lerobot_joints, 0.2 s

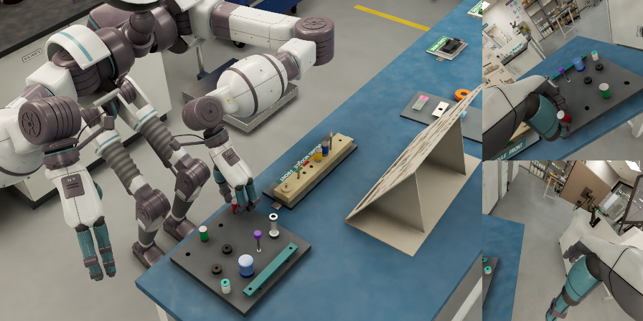R joints 125 74 -54 100 -114 101 -134, 703 -563 296, 0 1 -100, 86 -50 -1, 119, tips 21 -14 152, 30 130 154, 6 130 155. L joints 128 14 -89 110 56 -93 93, 671 -174 54, -1 -1 -100, -100 3 1, 30, tips 21 -33 153, 33 -83 155, 9 -84 154. Torso joints 293. Base. Camera 1399 -837 1116, -53 51 -68, 74 67 -7
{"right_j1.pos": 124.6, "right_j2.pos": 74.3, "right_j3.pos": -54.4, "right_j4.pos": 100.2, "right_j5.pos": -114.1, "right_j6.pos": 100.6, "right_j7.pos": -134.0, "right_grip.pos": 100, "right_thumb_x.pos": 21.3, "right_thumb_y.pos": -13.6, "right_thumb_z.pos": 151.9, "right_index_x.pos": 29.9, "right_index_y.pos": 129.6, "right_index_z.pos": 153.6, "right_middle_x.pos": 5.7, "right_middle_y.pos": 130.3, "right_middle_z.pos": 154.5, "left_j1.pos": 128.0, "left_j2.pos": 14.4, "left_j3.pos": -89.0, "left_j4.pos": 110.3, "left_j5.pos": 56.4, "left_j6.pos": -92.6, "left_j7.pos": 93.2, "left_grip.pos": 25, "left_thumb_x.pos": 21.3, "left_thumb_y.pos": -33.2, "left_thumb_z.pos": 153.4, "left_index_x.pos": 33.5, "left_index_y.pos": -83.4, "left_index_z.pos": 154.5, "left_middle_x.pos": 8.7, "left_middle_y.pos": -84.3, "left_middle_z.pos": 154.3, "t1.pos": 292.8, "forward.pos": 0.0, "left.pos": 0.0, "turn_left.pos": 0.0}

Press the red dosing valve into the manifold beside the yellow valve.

{"right_j1.pos": 124.7, "right_j2.pos": 74.2, "right_j3.pos": -54.4, "right_j4.pos": 100.2, "right_j5.pos": -114.1, "right_j6.pos": 100.7, "right_j7.pos": -134.1, "right_grip.pos": 100, "right_thumb_x.pos": 21.2, "right_thumb_y.pos": -13.5, "right_thumb_z.pos": 151.9, "right_index_x.pos": 30.0, "right_index_y.pos": 129.5, "right_index_z.pos": 153.6, "right_middle_x.pos": 5.7, "right_middle_y.pos": 130.2, "right_middle_z.pos": 154.5, "left_j1.pos": 128.5, "left_j2.pos": 14.4, "left_j3.pos": -89.8, "left_j4.pos": 110.3, "left_j5.pos": 56.6, "left_j6.pos": -91.9, "left_j7.pos": 93.6, "left_grip.pos": 18, "left_thumb_x.pos": 21.3, "left_thumb_y.pos": -38.2, "left_thumb_z.pos": 153.4, "left_index_x.pos": 33.5, "left_index_y.pos": -78.5, "left_index_z.pos": 154.5, "left_middle_x.pos": 9.5, "left_middle_y.pos": -80.9, "left_middle_z.pos": 155.0, "t1.pos": 291.6, "forward.pos": 0.0, "left.pos": 0.0, "turn_left.pos": 0.0}
